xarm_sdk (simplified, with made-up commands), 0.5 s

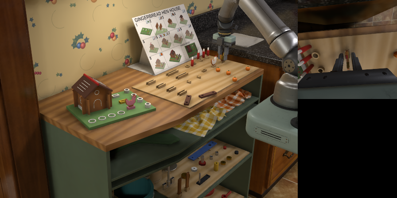R 561 -335 38, 0 0 -100, -100 0 0, 22. Base. Camera -483 1436 748, 60 -68 -43, -75 -66 -1
arm.set_servo_cartesian([560.6, -335.3, 37.7, -180.0, 0.0, -89.9])
arm.set_gripper_position(171)
base.move(0.0, 0.0, 0.0)

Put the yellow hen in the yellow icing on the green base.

arm.set_servo_cartesian([560.6, -335.3, 37.1, -179.9, 0.0, -89.9])
arm.set_gripper_position(1)
base.move(0.0, 0.1, 0.0)
